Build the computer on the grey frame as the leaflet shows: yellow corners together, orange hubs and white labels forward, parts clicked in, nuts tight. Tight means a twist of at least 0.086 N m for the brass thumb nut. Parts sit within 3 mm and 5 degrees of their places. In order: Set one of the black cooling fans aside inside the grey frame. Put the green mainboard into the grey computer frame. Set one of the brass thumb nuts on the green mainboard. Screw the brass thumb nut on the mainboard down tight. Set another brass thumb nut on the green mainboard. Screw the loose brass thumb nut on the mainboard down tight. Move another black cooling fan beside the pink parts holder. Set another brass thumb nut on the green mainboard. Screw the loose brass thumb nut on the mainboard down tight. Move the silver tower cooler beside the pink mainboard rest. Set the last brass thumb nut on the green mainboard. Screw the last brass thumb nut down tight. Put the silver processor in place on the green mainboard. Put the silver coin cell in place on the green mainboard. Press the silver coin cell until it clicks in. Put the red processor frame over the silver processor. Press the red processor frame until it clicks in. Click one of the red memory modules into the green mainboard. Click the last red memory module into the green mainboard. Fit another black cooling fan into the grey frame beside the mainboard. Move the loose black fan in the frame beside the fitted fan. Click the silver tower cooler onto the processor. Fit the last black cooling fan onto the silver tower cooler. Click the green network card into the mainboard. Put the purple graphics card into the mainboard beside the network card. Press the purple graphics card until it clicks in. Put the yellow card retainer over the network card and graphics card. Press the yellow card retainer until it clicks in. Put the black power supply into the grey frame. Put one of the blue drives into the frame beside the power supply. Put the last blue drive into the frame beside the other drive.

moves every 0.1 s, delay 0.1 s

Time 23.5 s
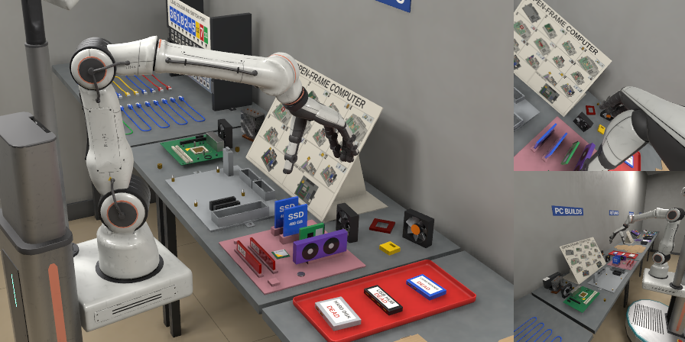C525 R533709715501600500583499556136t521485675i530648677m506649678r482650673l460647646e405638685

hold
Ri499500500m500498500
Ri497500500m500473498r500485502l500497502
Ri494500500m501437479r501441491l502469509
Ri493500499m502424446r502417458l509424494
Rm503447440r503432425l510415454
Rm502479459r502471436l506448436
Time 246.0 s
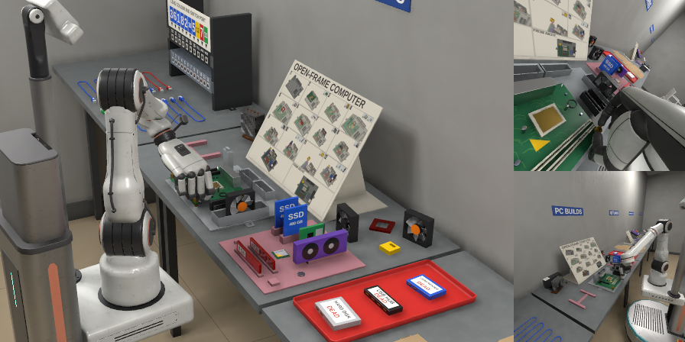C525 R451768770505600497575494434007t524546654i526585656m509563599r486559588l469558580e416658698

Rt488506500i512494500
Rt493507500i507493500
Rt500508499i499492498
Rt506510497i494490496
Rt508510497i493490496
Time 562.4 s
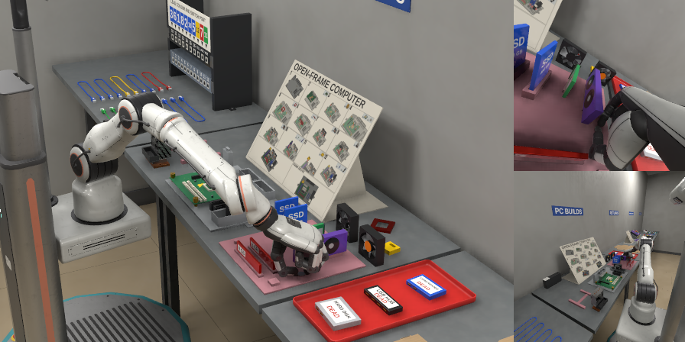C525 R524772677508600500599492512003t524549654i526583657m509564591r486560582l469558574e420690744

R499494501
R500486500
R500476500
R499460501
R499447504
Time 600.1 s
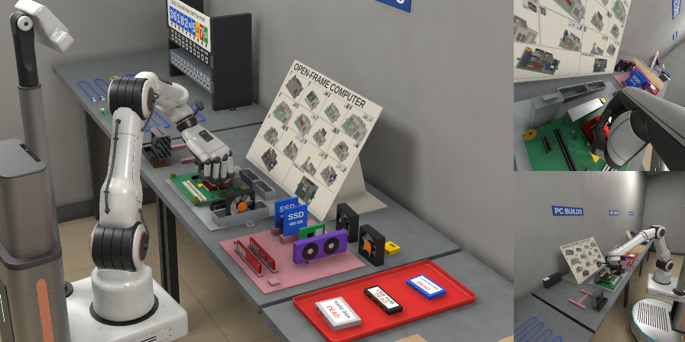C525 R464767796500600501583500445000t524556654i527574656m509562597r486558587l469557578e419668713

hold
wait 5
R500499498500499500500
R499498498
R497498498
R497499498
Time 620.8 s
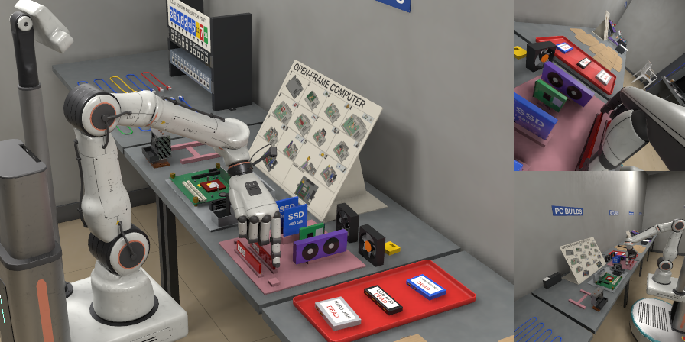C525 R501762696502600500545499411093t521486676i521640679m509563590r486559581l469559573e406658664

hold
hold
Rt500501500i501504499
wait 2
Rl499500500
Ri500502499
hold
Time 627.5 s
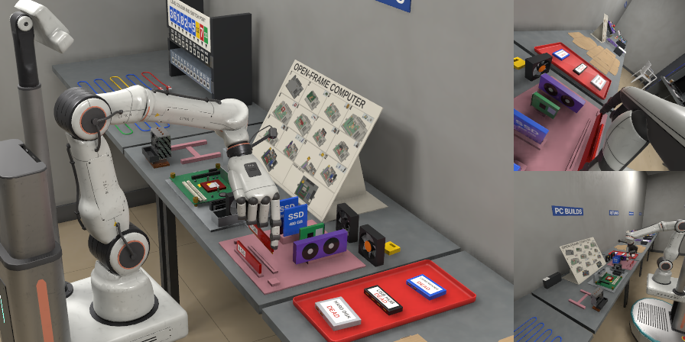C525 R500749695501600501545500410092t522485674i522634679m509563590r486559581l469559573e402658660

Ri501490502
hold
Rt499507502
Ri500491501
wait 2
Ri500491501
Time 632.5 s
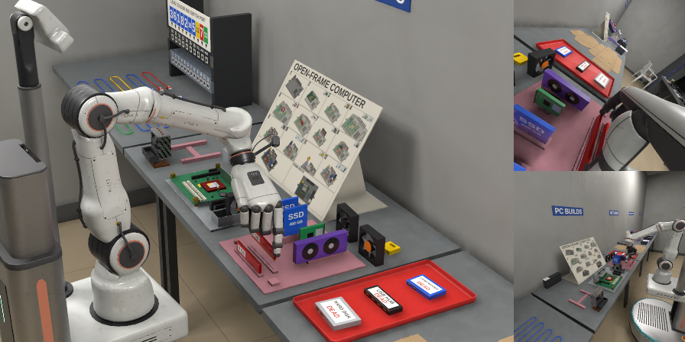C525 R502757696500600501545500411093t521483674i522633680m509563590r486559581l469559573e405658663

R500514499500500499500
R499508499
hold
hold
Rt500519505i500489502m500499515r500498513l502497511
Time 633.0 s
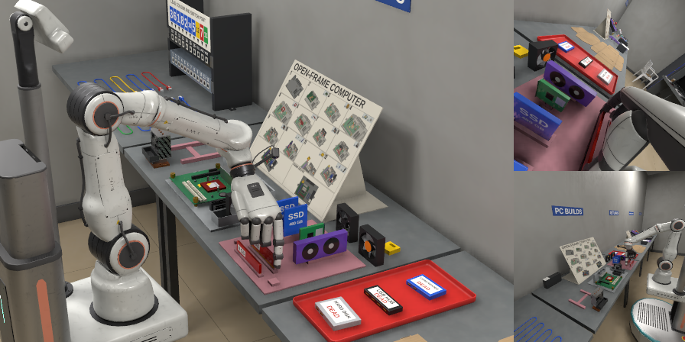C525 R502763696501600501545500410094t521483674i522634679m509563590r486559581l469559573e408657665

Rt501535506i501477502m500499511r500499509l502497509
Rt502552504i502461500m500501503r500501503l501499503
Rt502557503i503453499m500500495r500500496l500501497
R500502499499500500500i503452499r500500496l501501497
Rt501552502i502452500m500500496r499501496l501501497
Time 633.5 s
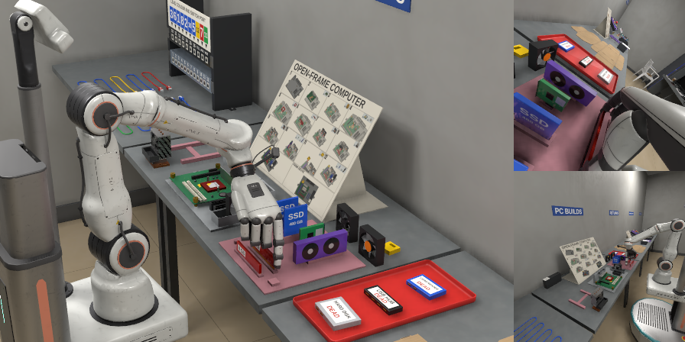C525 R502763697501600502544501410090t521488676i522637679m509562598r486558588l470557579e408657665

Rm500500496r499501496l500501497
Rm500500496r500501496l500501497
Rm500501496r500501496l500501497
R500500499
R499490499m500502498r499502498l500501498
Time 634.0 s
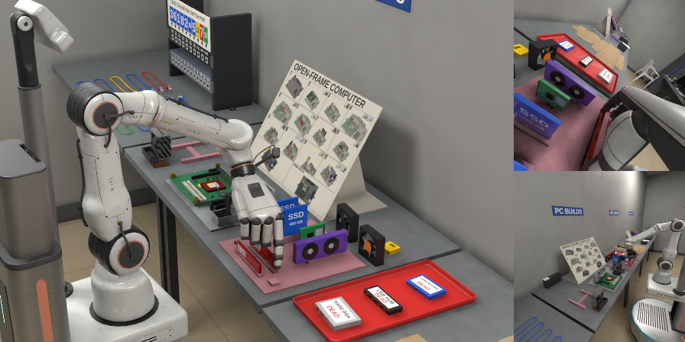C525 R502763697500600502544501410090t521488676i521637679m509562592r486559582l469558574e408657665

R497478501
R486471511
R472474522
R461484531500500499500
R455495536
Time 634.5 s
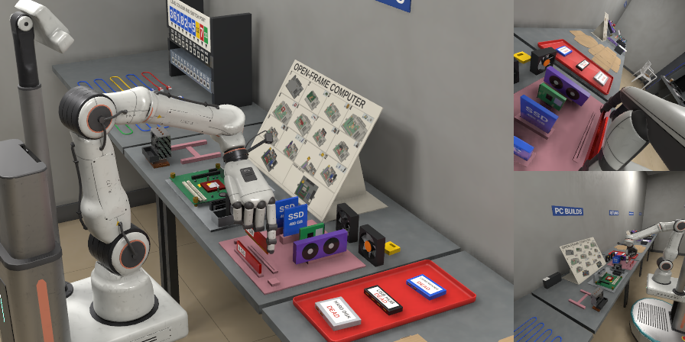C525 R495753701502600501544500410091t521489676i521637678m509564590r485560580l469559573e404658661

R453501537
R453501538501499501500
R453501539
R455501541502500502500t501550502m500500499r500501499
R461502545502500502500
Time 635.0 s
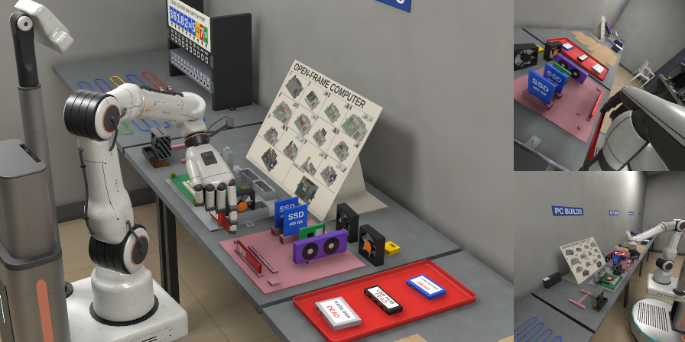C525 R471752721505600500545498411091t521489676i521637678m509564590r485560580l469559573e409658659

R468502550
R478501553502500501500
R485501556i503451499
R491501558
R494501560503499501500
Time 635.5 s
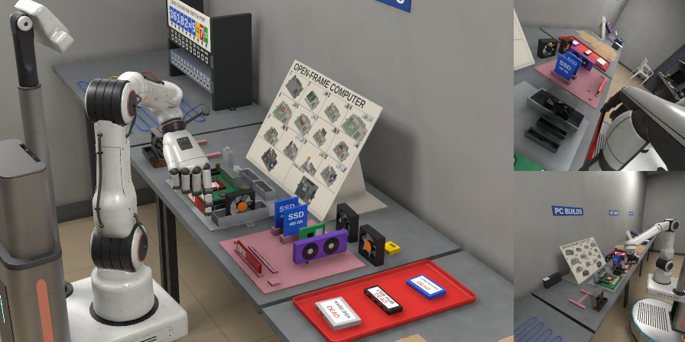C525 R455753749505600501544499410090t521489676i521637678m509564589r486561579l469559572e415658679

R495500558
R495500558
R496501551502500500500
R497501542
R498504527503499500500
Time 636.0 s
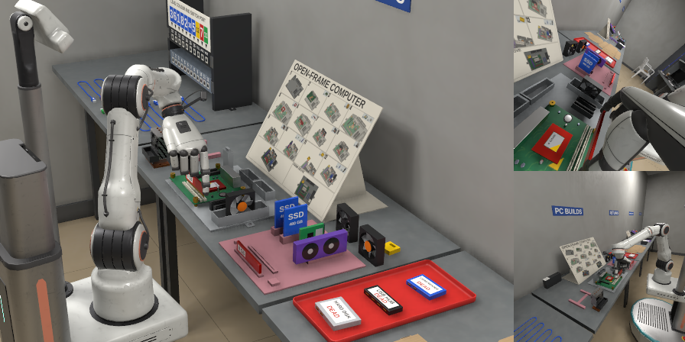C525 R452754780505600502544499410090t521489676i522637678m509564589r486561579l469559572e417665707

R499508512
R500505504
hold
hold
hold
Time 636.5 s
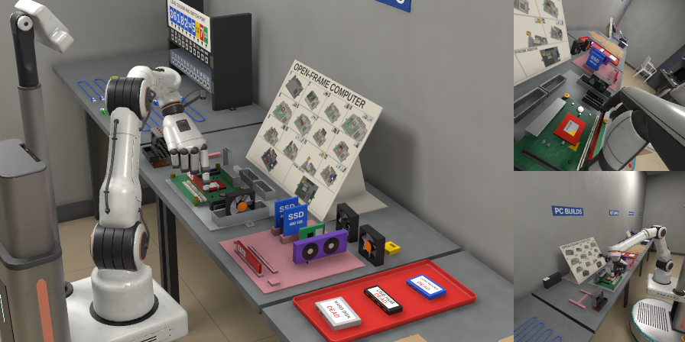C525 R451756788505600504545501411090t521489676i522637678m509564589r486561579l469559572e418668713

hold
hold
R500499498
hold
Rt501548502i503449499
hold
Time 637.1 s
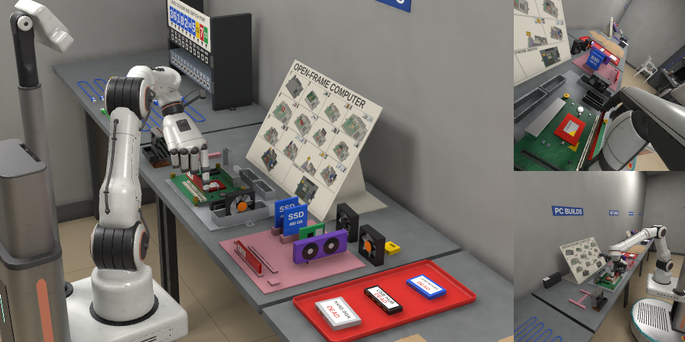C525 R451756788505600504545501411090t521489676i522637678m509564589r486561579l469559572e418668712

hold
hold
R500501499500500499500
R500502499
R500503499
R501502499501500499500
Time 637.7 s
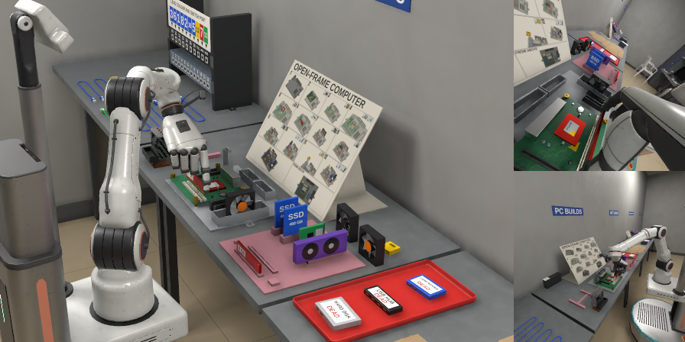C525 R451757788506600504545501411090t520489675i523637679m509564589r486561579l469559572e417668713

R501502499
R500502499t503548502i501449499
R500502499
R500502499
R500502499
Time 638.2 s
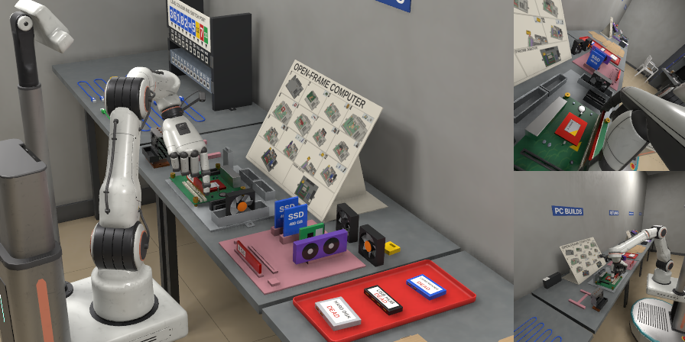C525 R451758788507600505545501411090t521489675i522637678m509564589r486561579l469559572e417668713

R500503499
R500502498
R500502498
R500502499
R500502499
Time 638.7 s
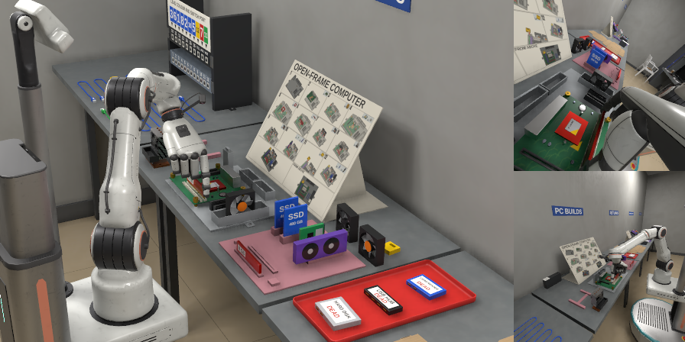C525 R451760788507600505545501411090t521489675i521637678m509564589r486561579l469559572e417668713

hold
hold
hold
R500501499
R500503499
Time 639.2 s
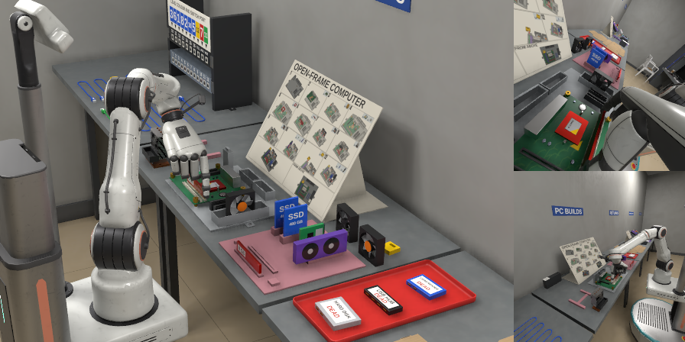C525 R451761788507600505545501411090t521489675i521637678m509564589r486561579l469559572e417668713

R500505500t501547503
R500506500
R500508499
R500511499
R500513499t503554502i503452500
R500515499
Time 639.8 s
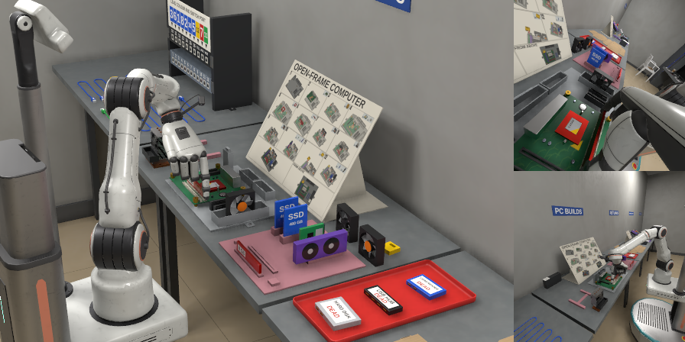C525 R451761788508600506545502411090t520489675i521637678m509564589r486561579l469559572e417668713

R500517499
R500518499
R500518499
R501499499500500501500
hold
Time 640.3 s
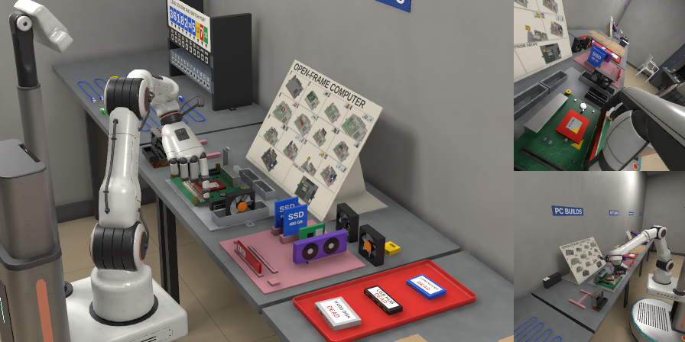C525 R451763788509600505545500411090t521490676i521639678m509564589r486561579l469559572e417669714

hold
hold
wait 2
R500499499500500500500
hold
hold
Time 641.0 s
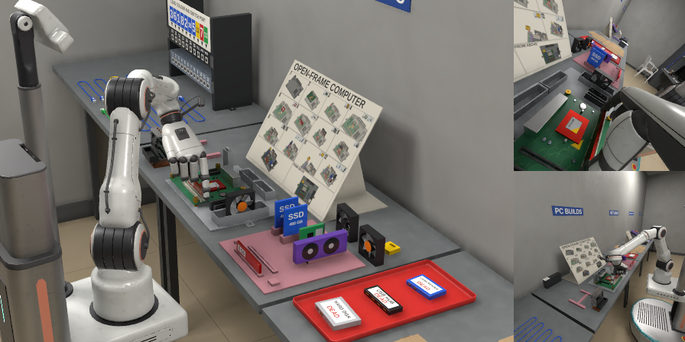C525 R451762788508600504545499411090t521490676i522638678m509564589r486561579l469559572e417669714

hold
Rt501535504i501468503
R501499498501500501500t500508502i500492502
Rt500499500i500501500
Ri500501500
Rt500500501i500501500
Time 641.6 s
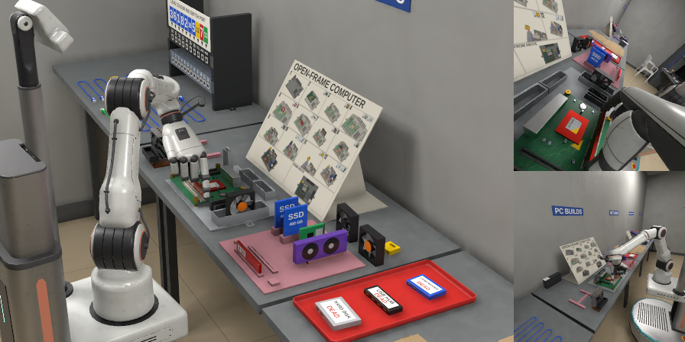C525 R451762788508600504545500411094t520487675i522640678m509564589r486561579l469559572e417669714

Rt500500501i500502500
Rt501497500i501506499m500499504r500499502l500499502
Ri500507498m500498509r501495505l500499505
Rt501500500i500506498m500497511r501497508l500498506
Ri500501499m500499510r500499505l502496506
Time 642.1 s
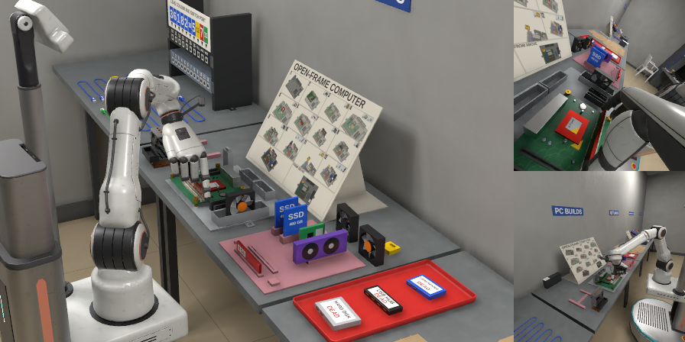C525 R451762788507600505545501411101t521483675i522648676m509562593r486559582l468558575e417669714

Rt501501501m500501507r499500504l502497505
Rm500501504r499500503l501499505
Rt500503501r500500503
Ri499503499m500500501r500500503
Rt500505502r500500503l500500501
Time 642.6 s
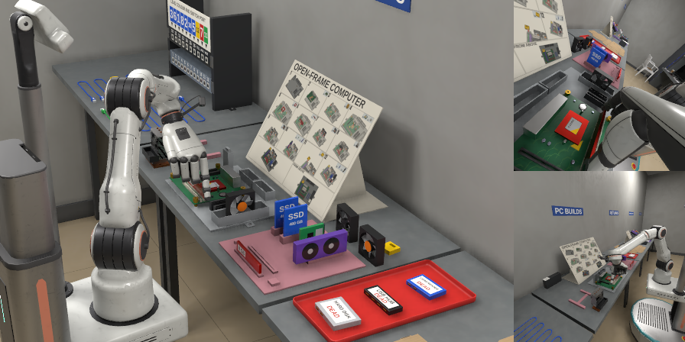C525 R451762788507600505545501411101t521481674i522647677m509562605r486557590l470555583e417669713

Ri499503499r500500503
Rt500504501
Ri500499500
hold
Rt500505502
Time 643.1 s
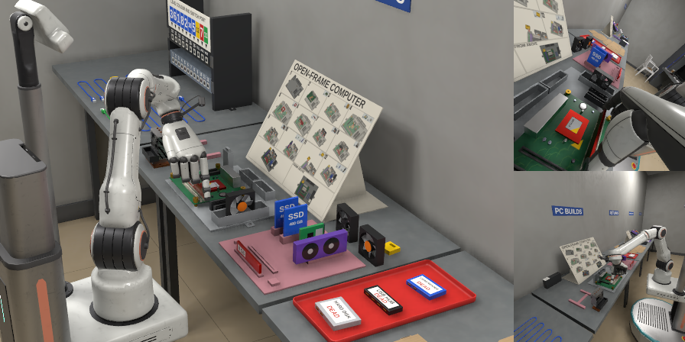C525 R451762788507600505545501411101t521483674i521649676m509562605r486557594l469555584e417669713

hold
hold
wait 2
Rt501505501
hold
hold
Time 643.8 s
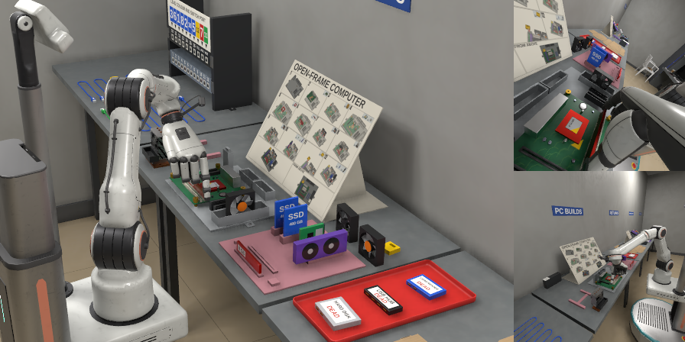C525 R451762788507600505545501411100t521483675i521648676m509562605r486557594l469555584e417669713

hold
hold
R501501498t500504501
Rt500502500
Rt499500500
Rt499498499
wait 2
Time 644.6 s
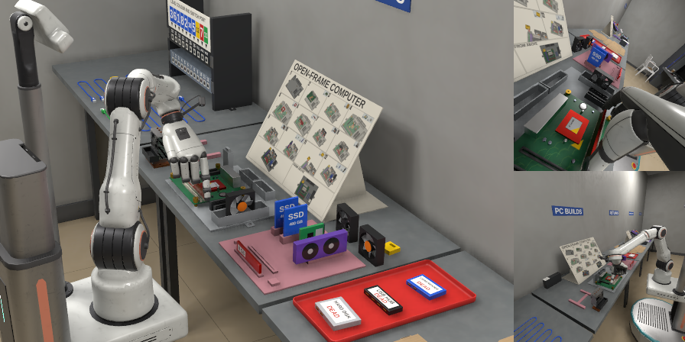C525 R451762788507600505545501411103t521480673i521648676m509562605r486557594l469555584e417669713

hold
Rt501501501
hold
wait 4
R500488499
R501476497
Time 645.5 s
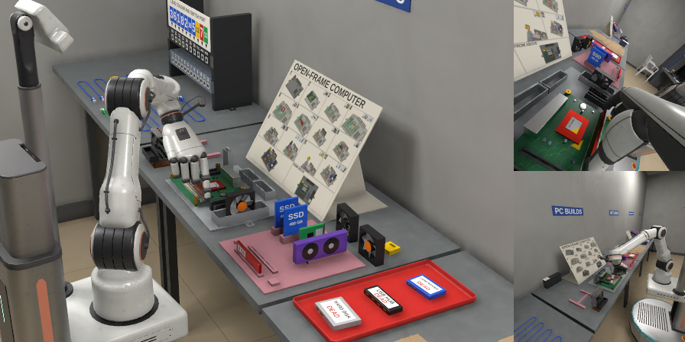C525 R451762788507600505545501411104t521479672i521648676m509562605r486557594l469555584e417669714

R504467489500500501500t500503502
R509465478t500504502
R515471464t500503502
R519483453499500501500
R521488448
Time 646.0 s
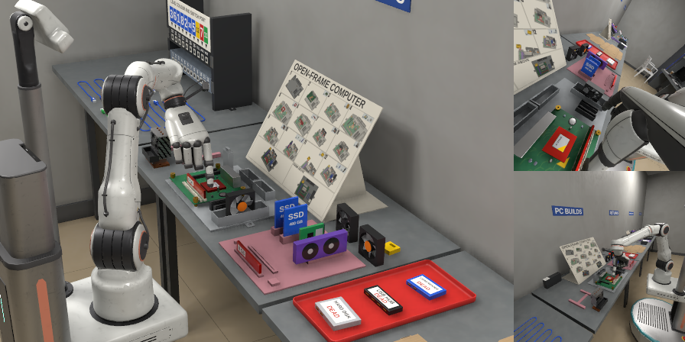C525 R455747779506600505545502411100t521483675i521648676m509562605r486557594l469555584e418663702

R523488446
R522488446498501501500
R522489446
R522493447498500501500
R522497446
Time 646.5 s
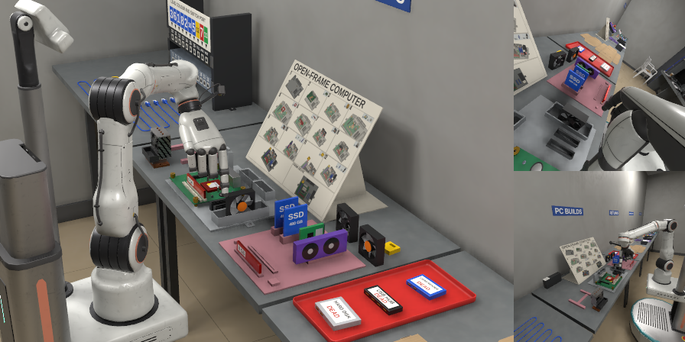C525 R467740750503600505545503411100t521484675i521648676m509562605r486557594l469555584e416657677

R523502445498501500500
R522506446497501500500
R522509446497500501500
R522511447
R523512446498501500500
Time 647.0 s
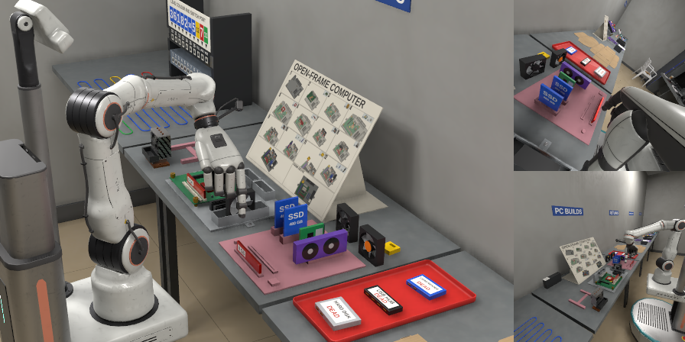C525 R479742722501600504545503411100t521484675i521648676m509562605r486557594l469555584e407658659

R521511449
R518510455498500500500
R516509461
R511506473
R507504483498501499500
